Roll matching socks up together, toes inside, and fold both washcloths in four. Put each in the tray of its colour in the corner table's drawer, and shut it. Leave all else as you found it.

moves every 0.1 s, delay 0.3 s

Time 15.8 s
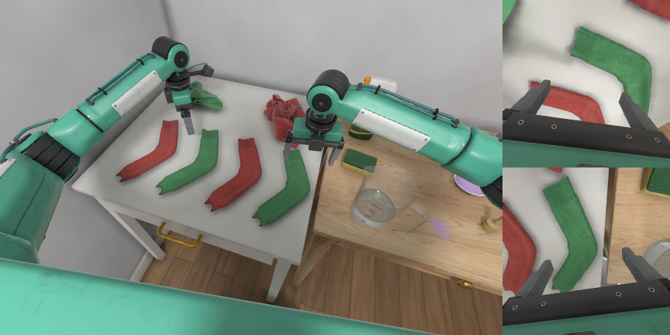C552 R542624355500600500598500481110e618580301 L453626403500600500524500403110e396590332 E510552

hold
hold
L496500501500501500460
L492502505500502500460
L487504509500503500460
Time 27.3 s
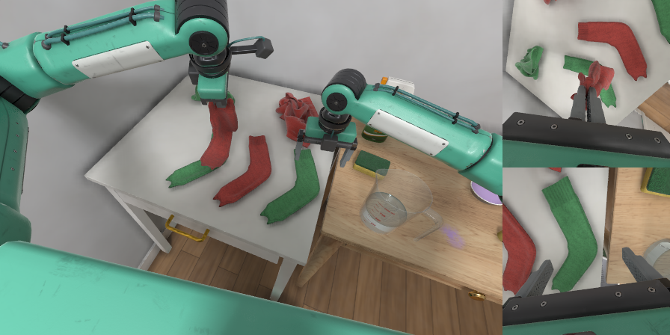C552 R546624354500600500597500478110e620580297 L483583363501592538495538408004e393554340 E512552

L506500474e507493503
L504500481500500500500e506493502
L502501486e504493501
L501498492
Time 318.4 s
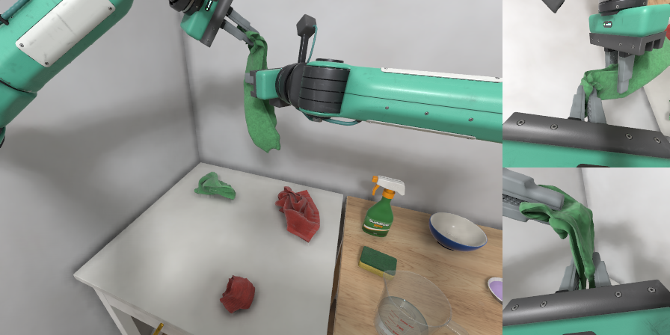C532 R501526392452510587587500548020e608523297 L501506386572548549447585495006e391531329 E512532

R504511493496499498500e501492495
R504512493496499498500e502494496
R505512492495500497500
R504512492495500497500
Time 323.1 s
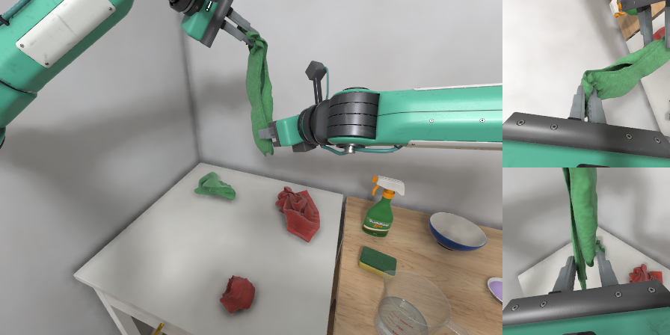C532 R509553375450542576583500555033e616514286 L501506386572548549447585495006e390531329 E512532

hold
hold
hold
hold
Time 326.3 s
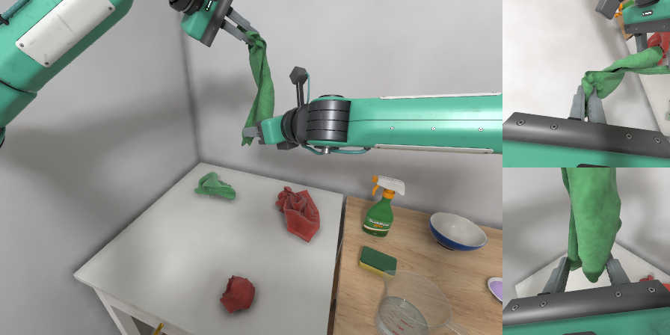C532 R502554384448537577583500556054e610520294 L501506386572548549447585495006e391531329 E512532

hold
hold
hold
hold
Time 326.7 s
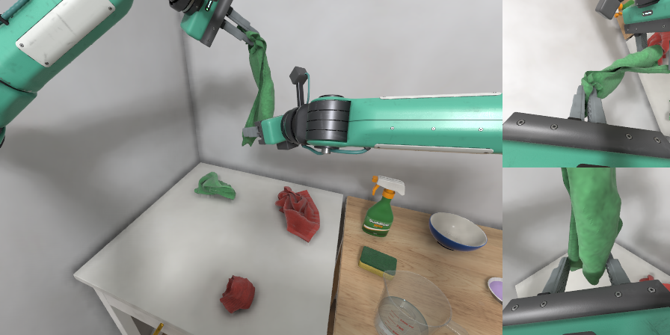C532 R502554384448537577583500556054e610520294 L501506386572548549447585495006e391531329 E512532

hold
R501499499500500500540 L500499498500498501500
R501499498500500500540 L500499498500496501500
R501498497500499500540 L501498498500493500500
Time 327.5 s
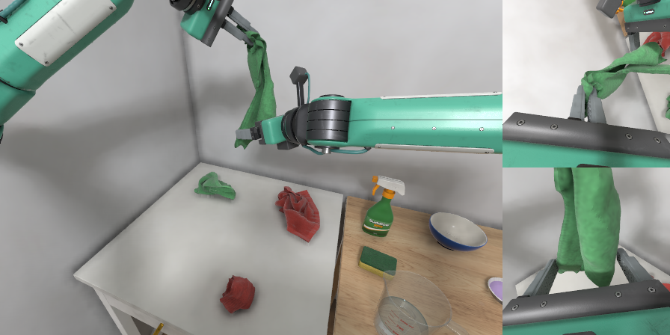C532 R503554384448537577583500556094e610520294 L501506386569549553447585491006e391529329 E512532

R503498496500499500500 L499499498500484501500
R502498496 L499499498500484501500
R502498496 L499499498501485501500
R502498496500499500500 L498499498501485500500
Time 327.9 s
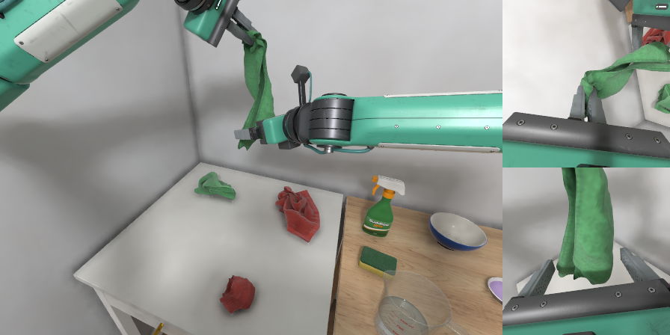C532 R503554383447538576582500557104e611519293 L500506386558548566450585481006e391524327 E512532

R502498497 L498499497500484500500
R502498497 L498498497500484500500e514484499
R502498496 L498499497500485501500
R502498496501499500500 L498499497500485501500
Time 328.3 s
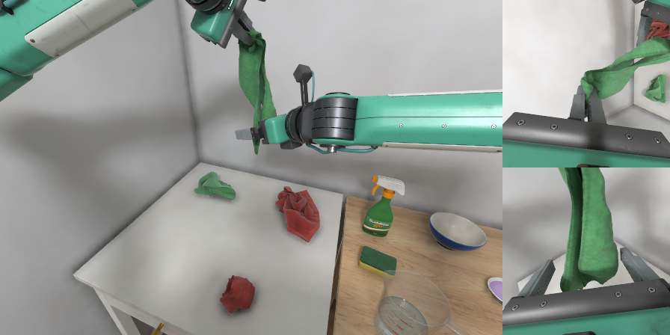C532 R504553382446538576582500558104e612518292 L499506386541548577455585471006e395519327 E512532

R502498496 L498499497500485500500
R502498497500499500500 L498499497500484500500
R501498496 L498499496500484500500
R501498496 L498498496501485500500
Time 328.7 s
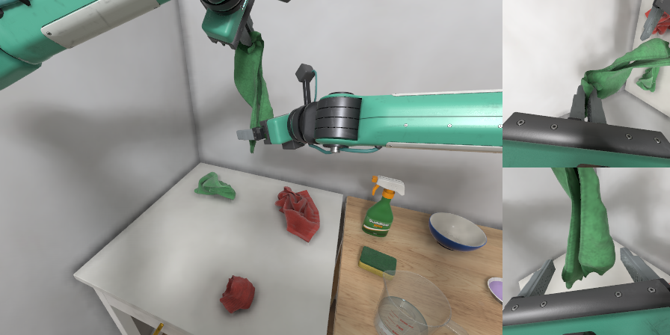C532 R504553381446537575581500559104e613518291 L498506385523549584463584461006e401513326 E512532

R502498496500499500500 L497499496500485500500
R502498497 L498499496500487500500
L498499496500489501500
R500499497 L498499497500491501500
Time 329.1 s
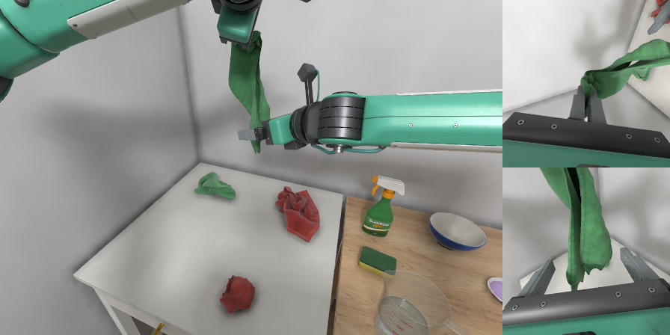C532 R505553380445537575581500559104e613518290 L497506384503548587473585454006e409508326 E512532

L499499498500494500500
L499499498
hold
hold
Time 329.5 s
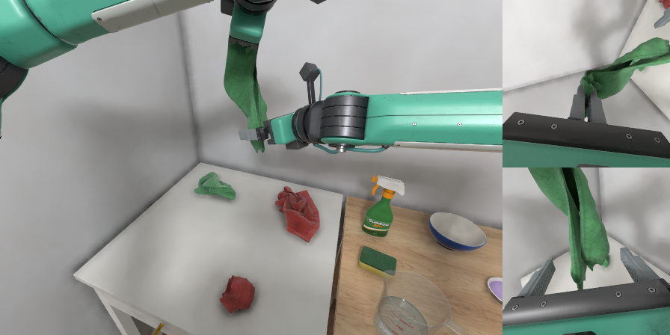C532 R505552380444537574580500560104e614517290 L496506383488549587480584450006e415505326 E512532

hold
hold
hold
hold
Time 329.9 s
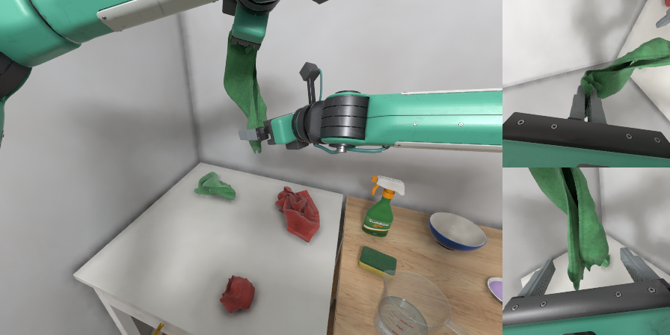C532 R505552379444537574580500560104e614517289 L496506383486549586481584450006e416504326 E512532

hold
hold
R498501500500500500480
R496502501
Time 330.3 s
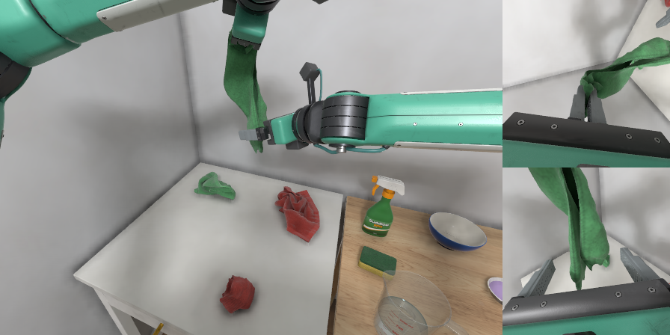C532 R505552379444537574580500560104e614517289 L496506383486549586481584450006e416504326 E512532

R494504503
R493504504
R493505505
R493505504
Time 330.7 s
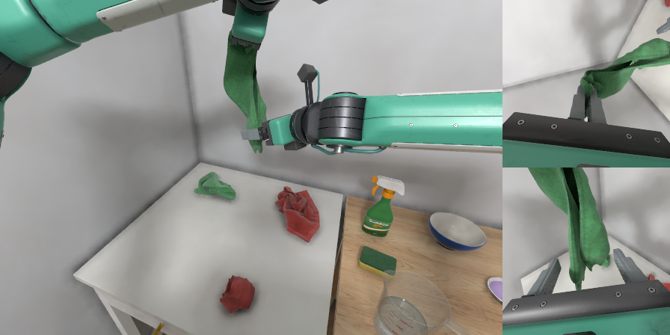C532 R504553380444538574580500560084e613518290 L496506383486549586481584450006e416504326 E512532

R494504503
R496502502
hold
hold
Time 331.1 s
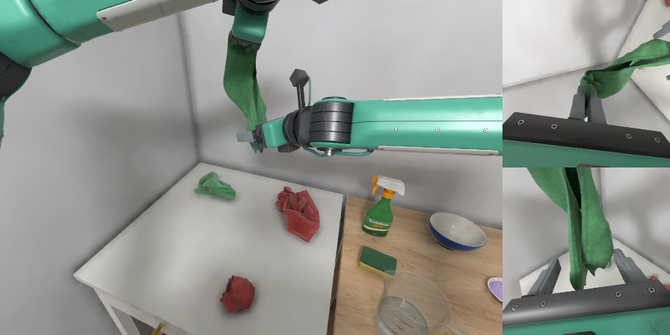C532 R501556382444538574580500560084e611520293 L496506383486549586481584450006e416504326 E512532

R500499498
hold
R500499499500500500495
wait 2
R500500498500500500495
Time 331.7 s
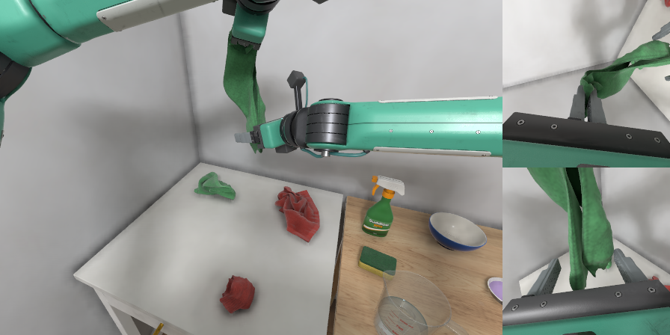C532 R501556383444538574580500560084e610521294 L496506383486549586481584450006e416504326 E512532

hold
R500499499500500500495
hold
R500499499501500500495
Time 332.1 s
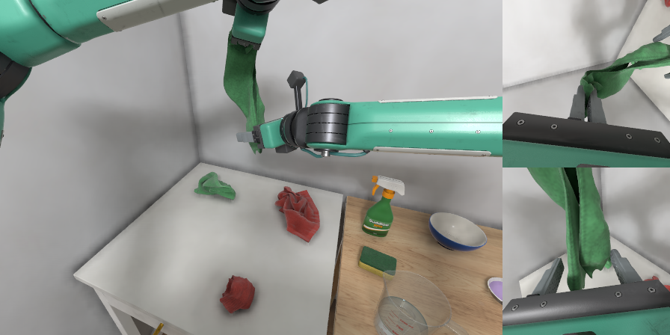C532 R501556383444538574580500560074e610521294 L496506383486549586481584450006e416504326 E512532

hold
R500499498500500500495
hold
R499499498500500500495
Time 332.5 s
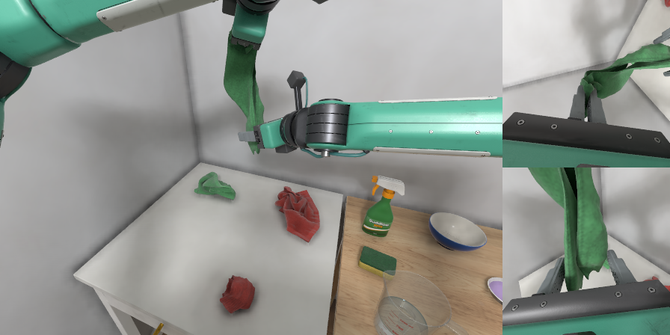C532 R501556383444537574580500560064e610521294 L496506383486549586481584450006e416504326 E512532

hold
R500499499500500500495
hold
R500499499500500500495
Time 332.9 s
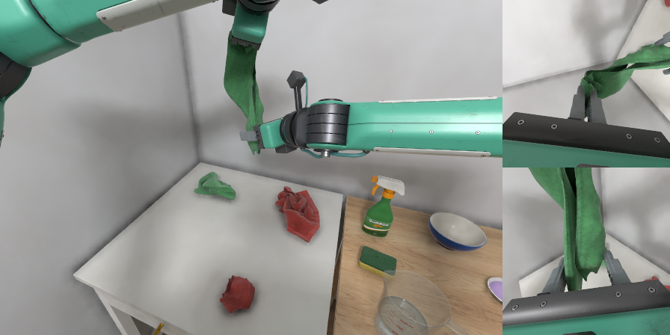C532 R500556383444537574580500560054e610521294 L496506383486549586481584450006e416504326 E512532

hold
R500499499500500500495
hold
R500499498500500500495
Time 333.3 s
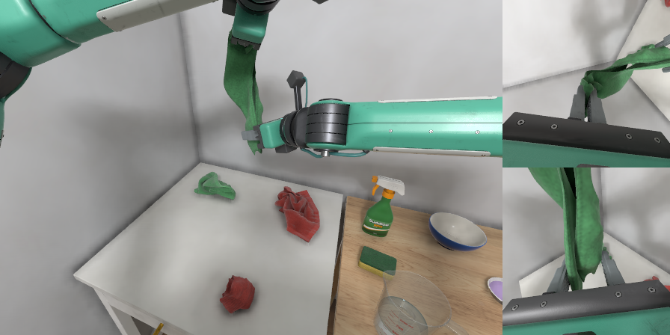C532 R500556383444538574580500560044e610521294 L496506383486549586481584450006e416504326 E512532

hold
R500499499500500500495
hold
R500499499501500500495
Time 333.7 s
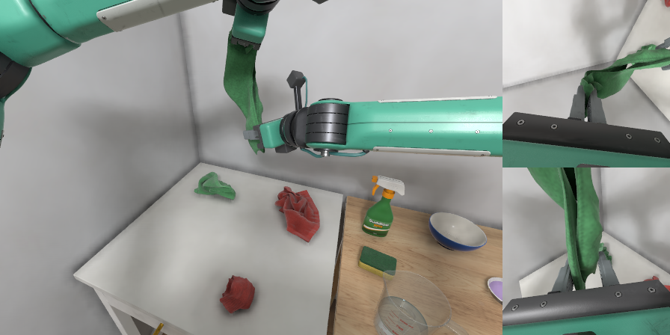C532 R500556383444538574580500560034e610521294 L496506383486549586481584450006e416504326 E512532

hold
R500500498500500500495
hold
R500499498500500500495
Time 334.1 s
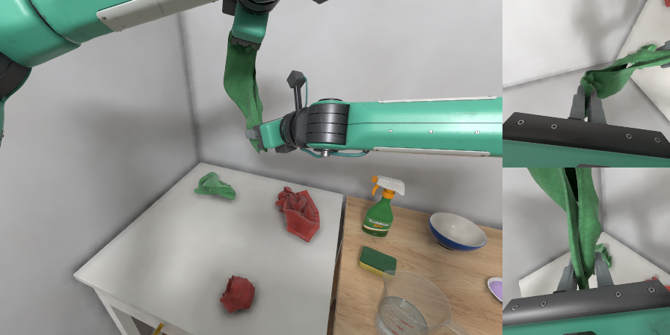C532 R501556383444537574580500560024e610521294 L496506383486549586481584450006e416504326 E512532

hold
R500499499500500500496
R500499499
R500499499500500500497
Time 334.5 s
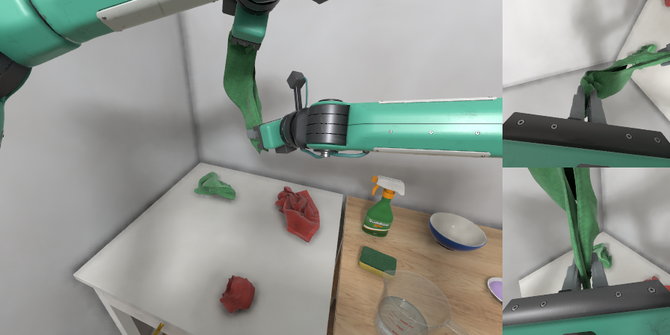C532 R501556383444537574580500560014e610521294 L496506383486549586481584450006e416504326 E512532

hold
R500499499500500500497
hold
hold
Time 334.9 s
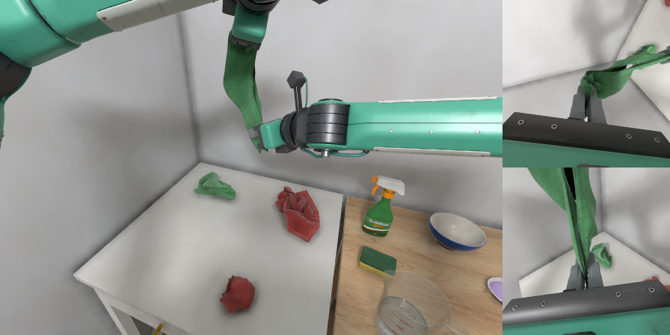C532 R501556383444538574580500560006e610521294 L496506383486549586481584450006e416504326 E512532

hold
hold
R500499498500500500505
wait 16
R501500500500500501500 L499501496500501498500
R503501501500499502500 L498504494500503496500e490504500
R504502503500499502500 L496507492500505495500
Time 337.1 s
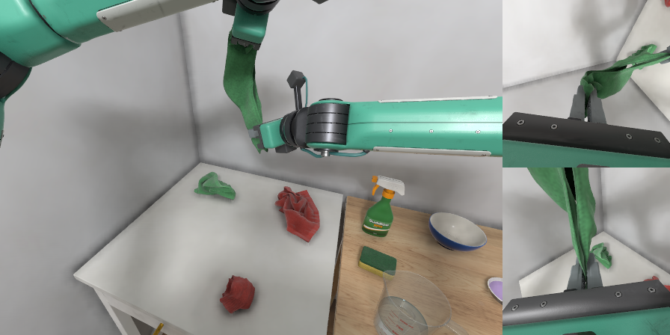C532 R501556383444538574580500560004e610521294 L496506383486549586481584450006e416504326 E512532

R505502504500499502500 L495510489500507493500
R507503506499499503500 L494514487500509491500
R508504507499499504500 L493516485500511490500
R509504508498499505500 L493518484500512491500
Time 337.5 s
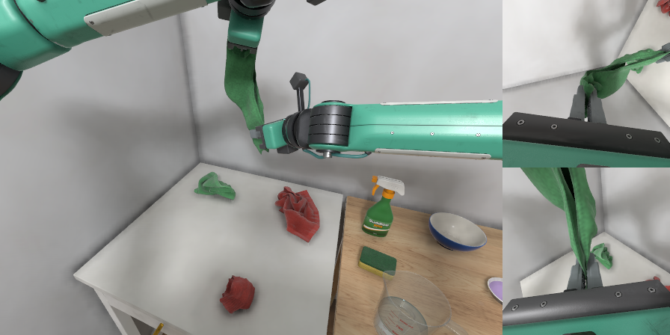C532 R502557384443537574579502561004e611523294 L495508381492549587483585450006e411506326 E512532

R509504508497499507500 L495520484499512492500
R509503507495500508500 L498522485498511495500
R509503506494501509500 L500523486498511497500
R509503506493502510500 L502525488498511499500e482518497
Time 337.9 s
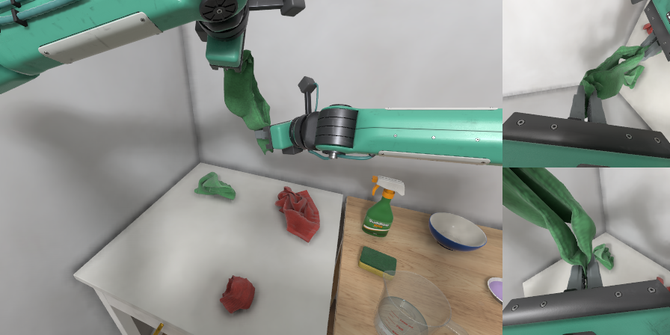C532 R505559387440535572578507562004e613526294 L492514376512548587487587453006e398515326 E512532

R508503505492503511500 L503525488497510500500
R508501505492503511500 L503525489497510501500
R508501505492503511500 L503525489497510501500
R507502505492503512500 L504525490498509501500
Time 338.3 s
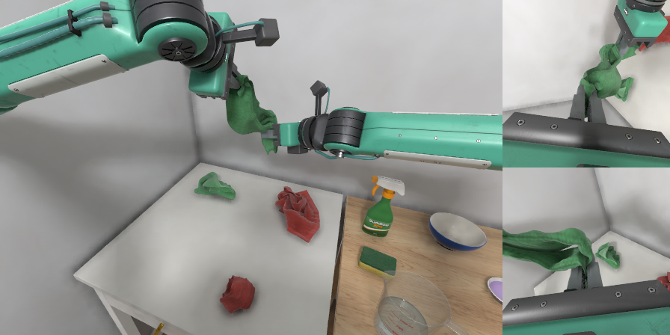C532 R509560391436532570577523560004e616529294 L492525370528549582484587453006e388523325 E512532

R506501504491503512500e500501501 L505524492498509500500
R506500504490503512500 L506523494498508501500
R504500503490503512500 L506521495498506501500
R503500502491503512500 L507519496498504501500
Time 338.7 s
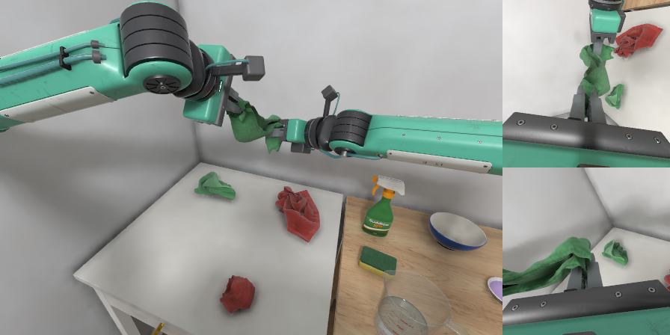C532 R512561394434530569574542552004e618532294 L493535366539553576476585453006e383530324 E512532

R503500502491503512500 L508518499498504501500
R503500502490502512500 L508518499499504501500
R502501501490502512500 L507518499499503501500
R501499501491503512500e496498501 L507517499499503501500
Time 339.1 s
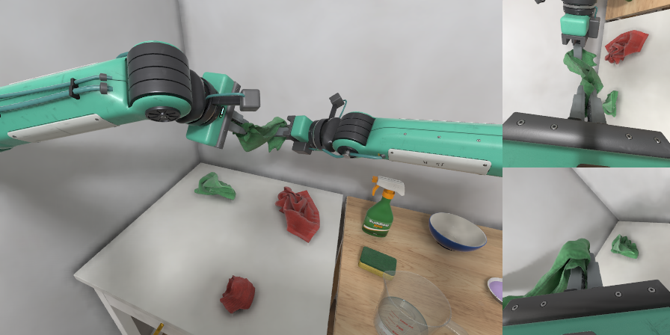C532 R514562396432528568567561542004e618533294 L496545365545555570471583453006e382535325 E512532

R501501501490503512500e506523505 L508517499499504501500e503505502
R502501501491503511500e508528505 L508515500499503500500e503505502
R502500499493502509500e506523504 L506511500499502500500
R501499499495501507500 L504508499499502501500
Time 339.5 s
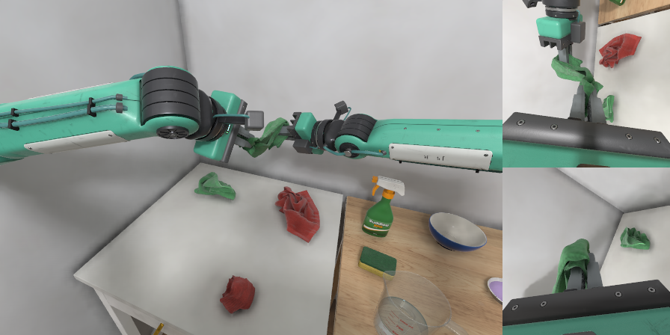C532 R515562397430525567556578530004e616529294 L499553365547557567467582453006e383539327 E512532

R500499498496501505500e502512502 L503506498
R500500498
hold
hold
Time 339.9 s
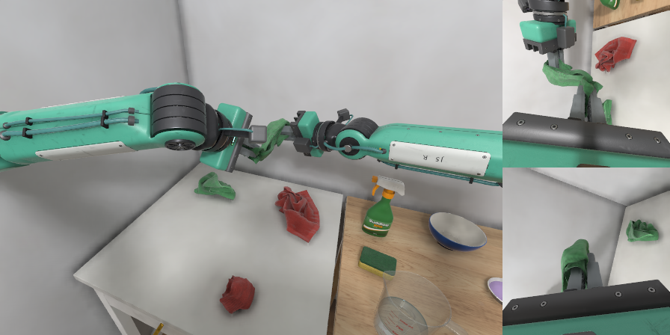C532 R515563398429522566545587519004e619537295 L501559365550559564465581453006e383541328 E512532

hold
hold
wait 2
R499499497
hold
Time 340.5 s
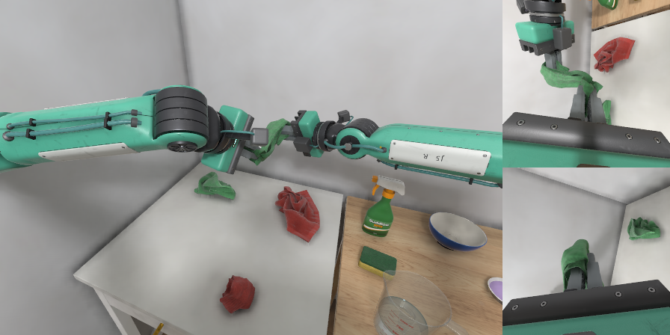C532 R516562399429522567543588517004e619536295 L502560365549559564464581453006e383541328 E512532

hold
hold
R499499498498500502500
R499499497496500504500 L501499499
R500499497493501507500 L503500499
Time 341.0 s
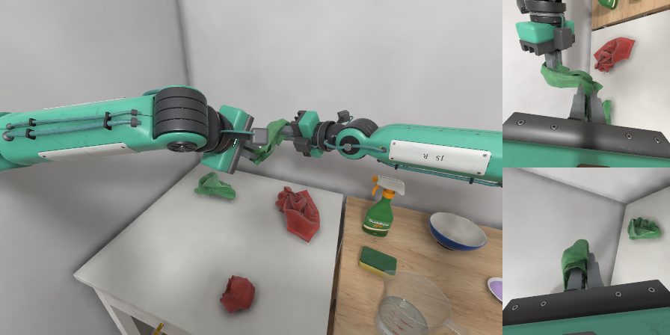C532 R516562398429522567544588517004e618536295 L502560365549559564464581453006e383541328 E512532

R500498497490502511500 L504500498
R499498497488502513500 L504499498
R499498497488501513500 L504499498
R500499497487501514500 L504499498500499500500
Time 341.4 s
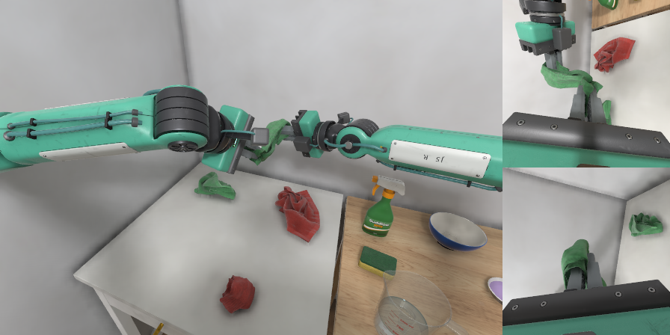C532 R515563398428522566539591512004e620540295 L502560365550559564464581453006e384541328 E512532

R500499497487502514500 L504500498
R499498497487502513500 L505499498
R499497497488501513500 L504499498
R500498497488501514500 L504499498501499500500
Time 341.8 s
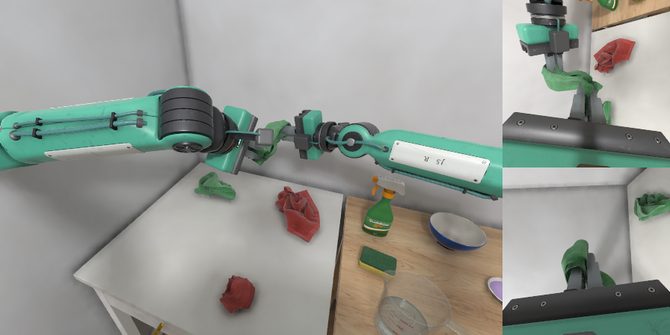C532 R515562398425519563520598494004e621547295 L504560365549559564465581453006e385541329 E512532

R500499497487502514500 L504500499
R499498497487502513500 L504500498
R498498497487501513500 L504499498
R499498497487501513500 L504499498
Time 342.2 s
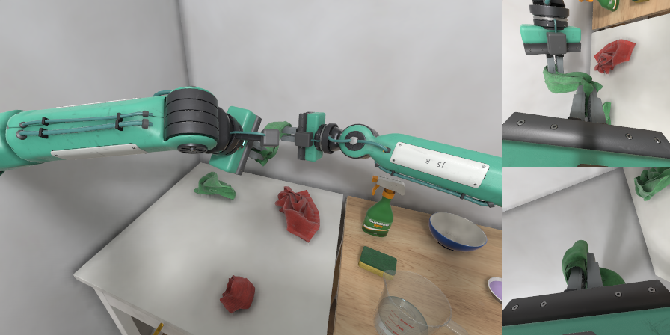C532 R515562397423516562500597476004e622553295 L505560365549558565465581453006e387540330 E512532

R500499498487501513500 L503500499500499500500
R499498498487501513500 L503501499
R499498497487500512500 L503500499
R499498497486500512500 L503500499
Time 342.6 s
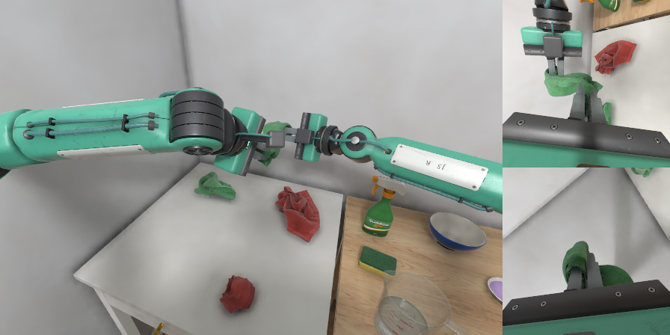C532 R515562397422512561481588458004e622555295 L507560365548558565465581453006e389540331 E512532

R499499497486500512500 L502500499500499500500
R499499497486499512500 L502501500
R499498497486499512500 L503501500
R499498498486500512500
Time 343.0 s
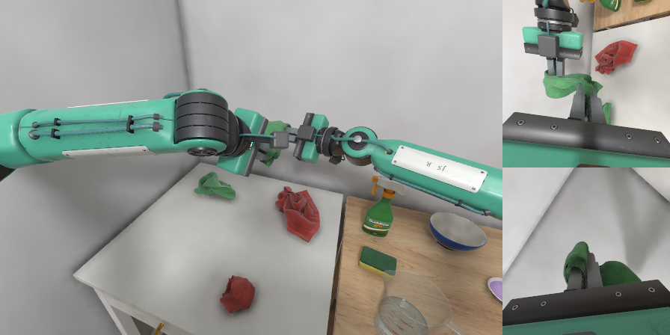C532 R514561396420509559465573442004e622559295 L508560365548558566466581453006e391540332 E512532

R499498498487500512500 L502500499500499501500
R499498497487499512500 L502500500
R500498497486499512500 L503501500
R500498498486500512500 L502501500
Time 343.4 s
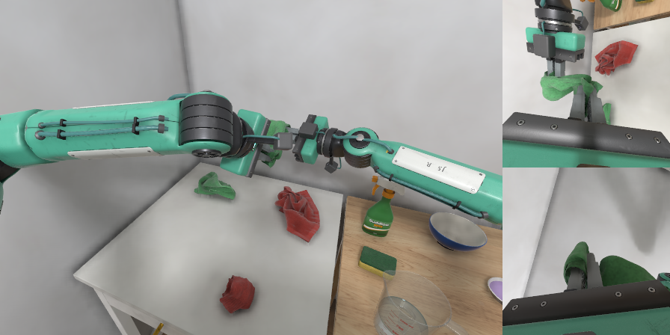C532 R514561396418507557454552428004e622562295 L509561365547558566466581452006e392540333 E512532

R499499498486500512500 L502500499500499500500
R499499498487499511500 L502500499
R500498498490499509500 L502500499
R500498498494500505500
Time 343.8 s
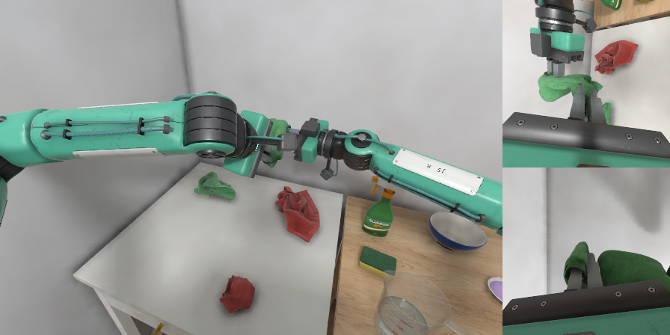C532 R514561395417503555448528420004e622566295 L510562366546559567466581452006e393540333 E512532

hold
hold
hold
hold
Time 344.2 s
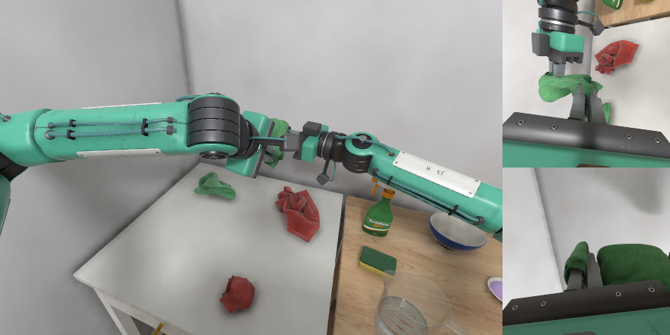C532 R513561395416500554446509416004e622568295 L511562366545559567467581452006e394540334 E512532

hold
hold
R500499500
hold
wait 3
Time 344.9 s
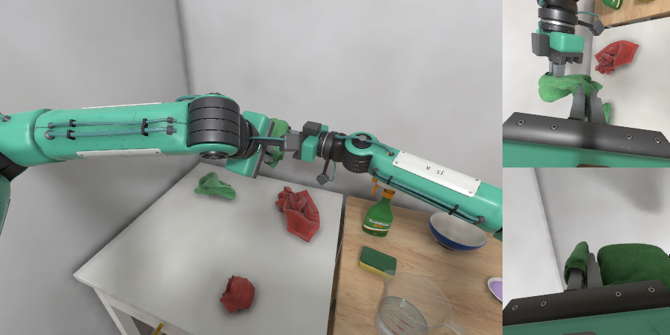C532 R513561395416500555446509416004e622568295 L511562366545559567467581452006e394540334 E512532

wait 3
R500498499498500502500 L500499499
R500498499495500504500e499498501
R500499499491500507500 L499500500
R500499498487500509500 L499499500
R500498498485499510500 L499499501
R500498498485499510500 L499499501
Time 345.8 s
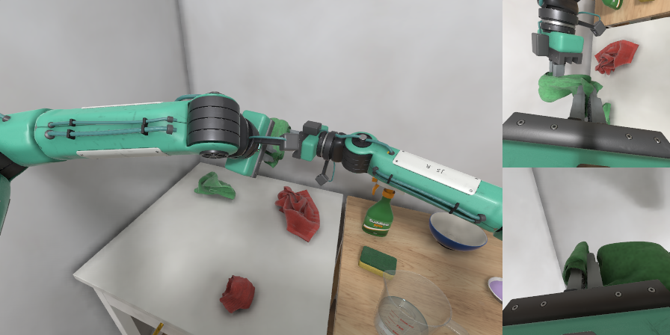C532 R513560395416500555445503416004e622567296 L511562366545559567467581452006e394540334 E512532

R499499499485500511500 L498500501500501499500
R499499499485500511500 L498500500
R499498499485499511500 L498499500
R500498498485499510500 L499499500
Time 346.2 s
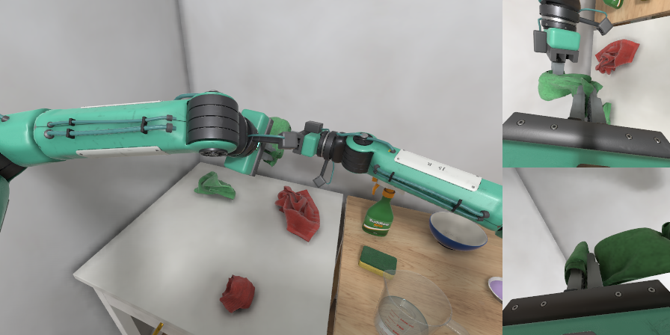C532 R513560395416499554448477418004e622566295 L510562367546559567467581452006e394540334 E512532

R500499498485500510500 L499499501501500500500
R500498499485500511500 L499500501
R500499499485499511500 L498500500
R500499499485499510500 L498499500
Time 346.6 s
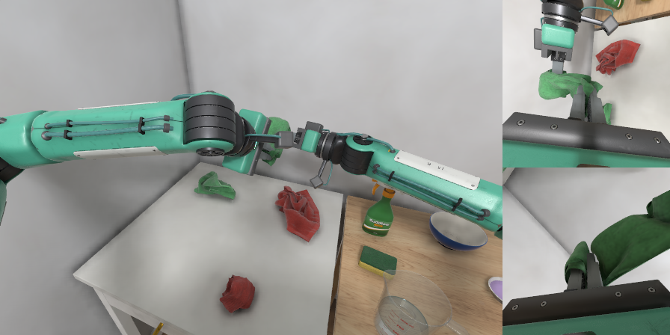C532 R513560395416497554454452426004e622566296 L510562368547558567467581452006e392541333 E512532

R500499499485500510500 L499499501
R500498499485500511500 L499499501500501500500
R500498499485499511500 L498500500
R499498499485499511500 L498499500
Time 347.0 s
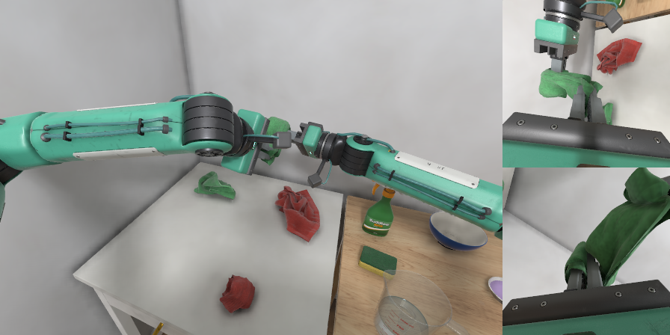C532 R513560395416496554464430438004e622566295 L509562369547557567467582453006e392541333 E512532

R499499498485499510500 L499499501
R500499498485499510500 L499499501500501500500
R501498499485499511500 L499500501e498499499
R500498499485499511500 L499499501
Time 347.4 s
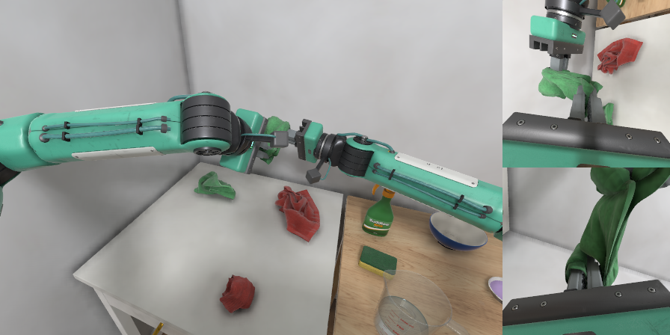C532 R512560394416494555477413456004e622566296 L508562370547557567467582453006e391542333 E512532

R500498499485499510500 L498499501
R500498499485499510500 L498500501500501500500
R500498499485499511500 L498500501
R499499498485499511500 L499499501
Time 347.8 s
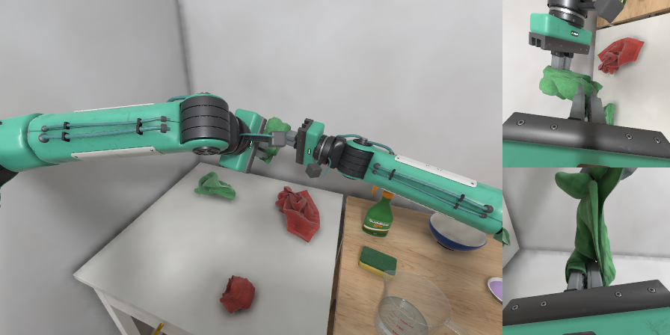C532 R512560394417493555493403476004e622567296 L508562371548557567467582454006e390542332 E512532

R500499498485499510500 L499499501500501500500
R500498499484499510500 L499499501
R500498499484499511500 L498499501
R499499499485499511500 L498500501501501500500
